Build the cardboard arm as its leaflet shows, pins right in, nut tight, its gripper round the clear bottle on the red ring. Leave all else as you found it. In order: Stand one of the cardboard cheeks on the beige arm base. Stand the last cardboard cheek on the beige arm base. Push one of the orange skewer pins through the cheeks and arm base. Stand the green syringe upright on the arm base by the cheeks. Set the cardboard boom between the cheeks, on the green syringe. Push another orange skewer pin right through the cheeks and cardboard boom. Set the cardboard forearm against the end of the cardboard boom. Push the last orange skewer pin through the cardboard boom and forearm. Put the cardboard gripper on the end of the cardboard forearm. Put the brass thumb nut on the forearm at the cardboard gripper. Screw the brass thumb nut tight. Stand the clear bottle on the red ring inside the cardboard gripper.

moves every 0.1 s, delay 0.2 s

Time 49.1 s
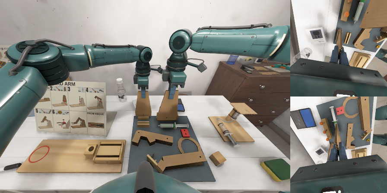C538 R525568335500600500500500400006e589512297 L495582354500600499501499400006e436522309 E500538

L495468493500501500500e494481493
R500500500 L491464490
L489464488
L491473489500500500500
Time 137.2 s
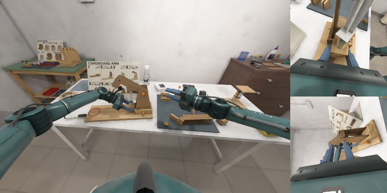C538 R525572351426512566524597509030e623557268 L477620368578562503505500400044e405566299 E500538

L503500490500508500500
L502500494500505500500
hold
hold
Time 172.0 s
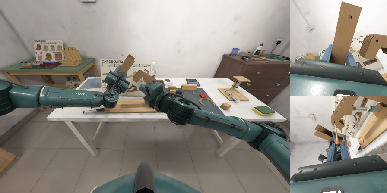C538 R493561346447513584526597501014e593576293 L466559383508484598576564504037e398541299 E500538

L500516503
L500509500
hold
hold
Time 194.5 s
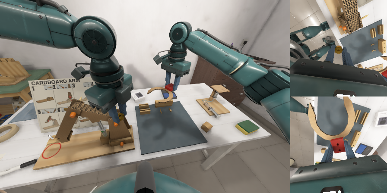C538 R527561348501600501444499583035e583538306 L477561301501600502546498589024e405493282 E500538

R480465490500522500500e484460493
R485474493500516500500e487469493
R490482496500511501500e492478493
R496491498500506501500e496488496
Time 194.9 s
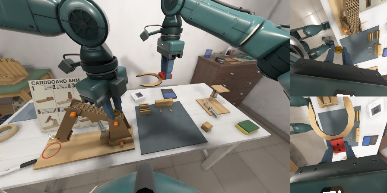C538 R517544343500600501477499597035e577517304 L475558300500600501540499592024e403491279 E500538

hold
hold
hold
hold
hold
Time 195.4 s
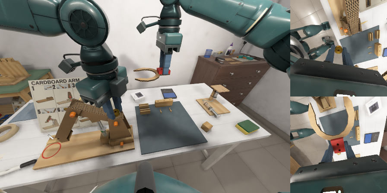C538 R515540342500600501485499599035e574510302 L475558300500600501540499592024e403491279 E500538

B499502500
B498505501
B496509502
B495513502
B494516502
B493519503
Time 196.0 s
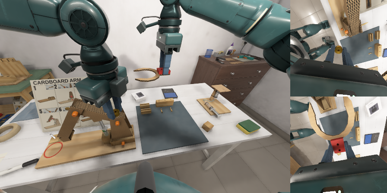C538 R515540342499600501485499599035e574510302 L475558300500600501540499592024e403491279 E500538

B491523504
B490525504
B489528504
B488530505
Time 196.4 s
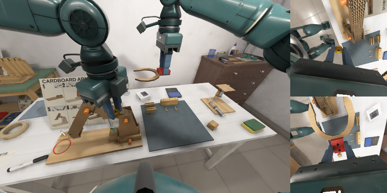C538 R515540342500600501485499599035e574510302 L475558300500600501540499592024e403491279 E500538

B488532505
B487534505
B486535505
R500500500 B485537506
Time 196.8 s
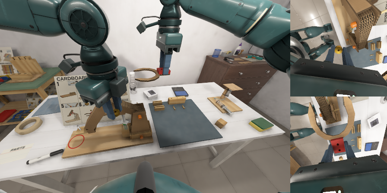C538 R515540342500600501485499599035e574510302 L475558300500600501540499592024e403491279 E500538

B486537506
B485538506
B485538506
B485538506
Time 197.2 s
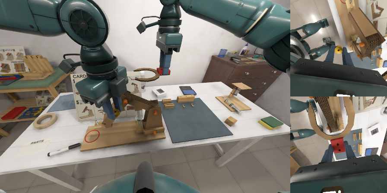C538 R515540342500600501485499599035e574510302 L475558300500600502540499592024e403491279 E500538

B486537506
B486536506
B487535506
B487533505
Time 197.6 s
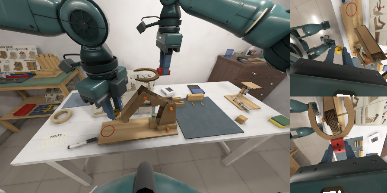C538 R515540342500600501485499599035e575510302 L475558300500600502540499592024e403491279 E500538

B488531505
B489528504
B490526504
B491524504
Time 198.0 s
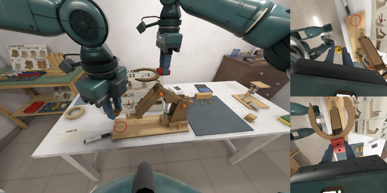C538 R515540342500600501485499599035e575510302 L475558300500600501540499592024e403491279 E500538

B492521503
B493517502
B494514502
B496510502
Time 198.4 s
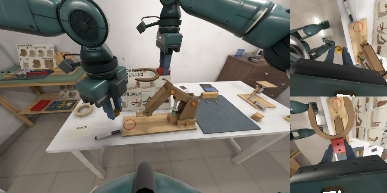C538 R515540342500600501485499599035e575510302 L475558300500600501540499592024e403491279 E500538

B498507501
hold
hold
hold
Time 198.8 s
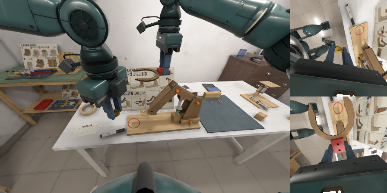C538 R515540342500600501485499599035e575510302 L475558300500600502540499592024e403491279 E500538

hold
hold
R497507500e500498499
R494514501e498497499
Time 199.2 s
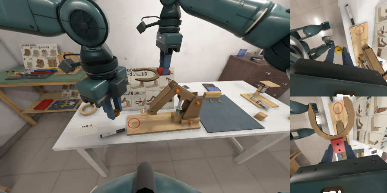C538 R515540342500600501485499599035e574510302 L475558300500600501540499592024e403491279 E500538

R491522501500501499500e496502502
R488530501e495509506
R485538502499500499500e492514509
R483542502499500499500
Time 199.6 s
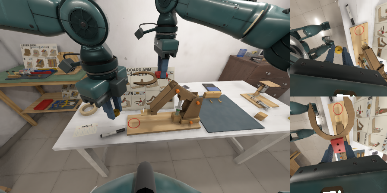C538 R513546342500600501485499599035e574510302 L475557300500600501540499592024e403491279 E500538

R482542502500501499500
R482542502500501499500
R486536501500501499500
R490532501
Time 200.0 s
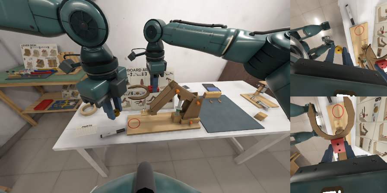C538 R506564343502600499486501599035e569518306 L475558300500600501540499592024e403491279 E500538

R494523501
R498515500
R500507500
hold
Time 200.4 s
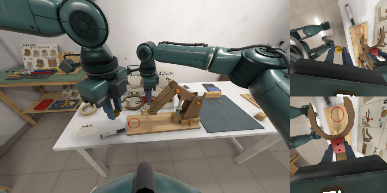C538 R501578344503600499487501599035e565525309 L475558300500600501540499592024e403491279 E500538

hold
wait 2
R500500500500500499500
hold
hold
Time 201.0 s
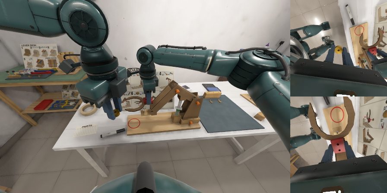C538 R501580344503600499487501599035e566526309 L475558300500600501540499592024e403491279 E500538

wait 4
R501500501
hold
R500500500
hold
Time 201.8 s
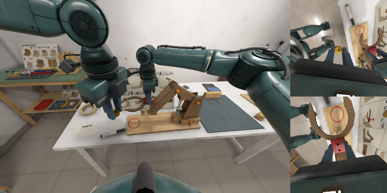C538 R501580344504600499487501599035e565525309 L475558300500600501540499592024e403491279 E500538

R499501499
R496506499
R493512499500501500500e494502501
R491516499
R491516499
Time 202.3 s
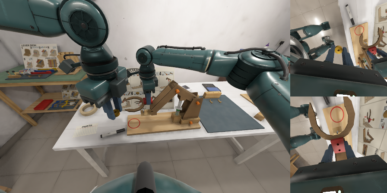C538 R500581344504600499487501599035e565526310 L475558300500600501540499592024e403491279 E500538

R494515500
R498512500
R500510500
R501509500
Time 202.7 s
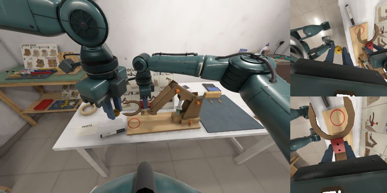C538 R497588343504600499488501599035e562528310 L475558300500600501540499592024e403491279 E500538

R501509500
R500508500
R500505500
hold
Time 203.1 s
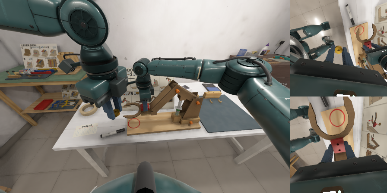C538 R497592343504600499488501599035e562531311 L475558300500600501540499592024e403491279 E500538

hold
hold
R500505500
R500511500
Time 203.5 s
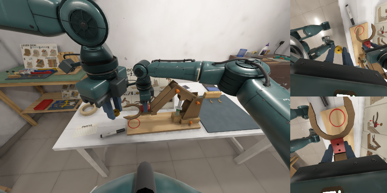C538 R497593343504600499488501599035e562531311 L475558300500600501540499592024e403491279 E500538

R501514500
R501512499
R500507499
hold
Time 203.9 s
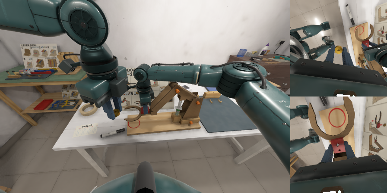C538 R497598343504600499488501599035e562534311 L475558300500600501540499592024e403491279 E500538

R500501500500500500500
hold
hold
R500501500500500500517
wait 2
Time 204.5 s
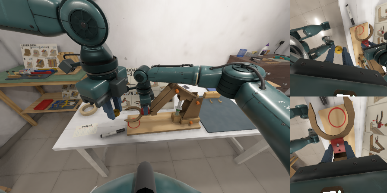C538 R497599343504600500488501599035e562534311 L475558300500600501540499592024e403491279 E500538

hold
hold
R500500501
R500496501
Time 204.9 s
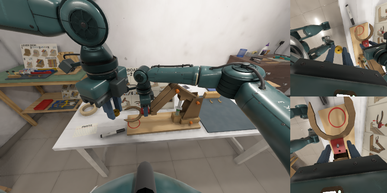C538 R497599343504600500488501599052e562534311 L475558300500600501540499592024e403491279 E500538

R500488500
R500476500e501486498
R501466500e501480497
R506457501500500500503e506478495 L502502503
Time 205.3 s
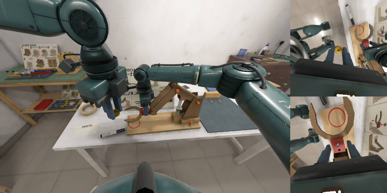C538 R497597343504600500488501599052e562533311 L475558300500600501540499592024e403491279 E500538

R512453502e510479494 L504505509
R517451503500500501503e512477493 L508509518
R519452503e512477492 L512513525500500499500
R523454503e514480491 L515517531500500498500
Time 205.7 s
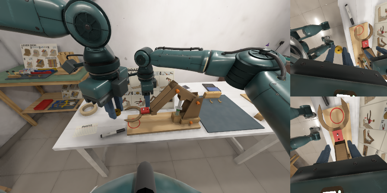C538 R500579344504600500488500599055e564524309 L476559302500600501540499592024e404491280 E500538

R527456504500499500500e516482490 L517520537
R532460505500499501500 L519521540500500499500
R537465505 L519521540500500498500
R542471506500500501505 L519522540
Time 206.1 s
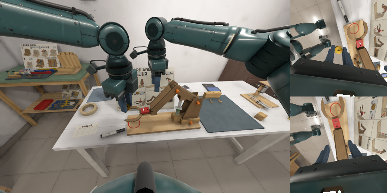C538 R510558345503600501487500599058e571515305 L482566316501600501540499591024e412495289 E500538

R545480507500499501500 L519522540
R546494507500499501500 L518521537501500499500e525518517
R543514506500499501497 L514520529501500498500e520516513
R536527505 L509519520e513514510
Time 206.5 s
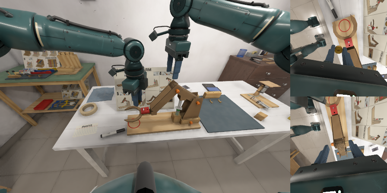C538 R528545348501600501486499599063e582512300 L491576333503600500540499591024e423504300 E500538

R526533503 L504517510e507510506
R514530502 L501512502
R506523501e507507498
R501514500
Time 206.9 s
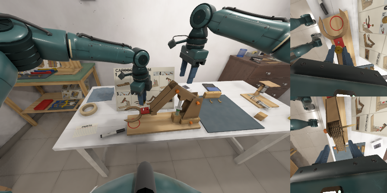C538 R544555350500600501485499599060e594518297 L495584342504600501541498591024e429510304 E500538

hold
R500501500
hold
hold
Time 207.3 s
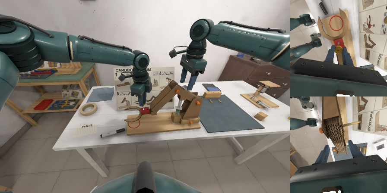C538 R545562350500600501485499599060e596520296 L495585342505600501541497591024e430510304 E500538

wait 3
R501506500500500499500 L499507501
R502513500501500498500 L499515501
R501519500 L500516501501500500500
R501521499 L501513500
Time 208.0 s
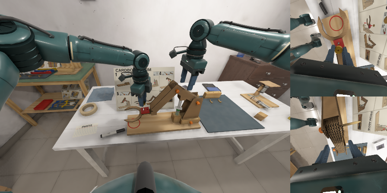C538 R546562350501600501485499599060e596521296 L495586342505600501541497591024e430511304 E500538

R501519499 L501511500
R501514500 L500509500
R500507500 L500508500
L500507500
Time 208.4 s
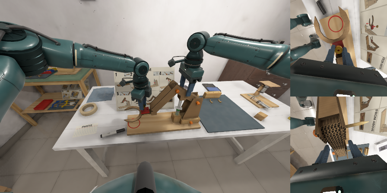C538 R546571350502600502485498599060e598524296 L495592342505600502541496591024e430514306 E500538

L500505500
hold
hold
R500500500500500500460 L499500500502524500500e497503501
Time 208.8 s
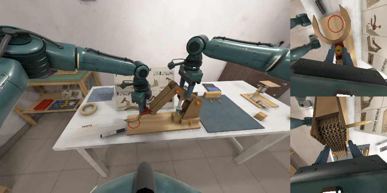C538 R546573350502600502485498599060e598525296 L495595342505600502541496591024e430515306 E500538

R500500500500500500460 L500500500503548500500
R500500500500500500460 L500500500504555501500e495508502
R500500500500500500460 L500500500504556501500
R500500500500500500461 L500500499504556500500
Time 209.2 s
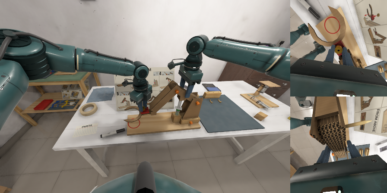C538 R546573350502600502485498599048e598525296 L495595342505600502570495571024e429517307 E500538

L500501500504556500500e494507501
L500501500504556500500
L500500499504556500500
L499500499504556501500e495508501
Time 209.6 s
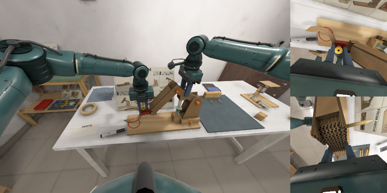C538 R546573350502600502485499599035e598525296 L495595342506600503600494494024e427521307 E500538

L499500500504556501500
L499501500504556501500e496508501
L499501500504556500500
L498501500504556501500e498506501
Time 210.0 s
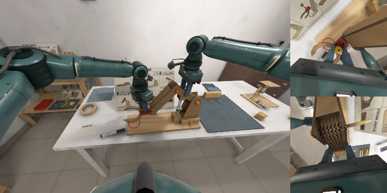C538 R546573350502600502485499599035e598525297 L495595342507600502561497420023e425525308 E500538

L498501499504556501500
L498501499504556501500e499506501
L498502500504557501500
L498502501504556501500e501504501
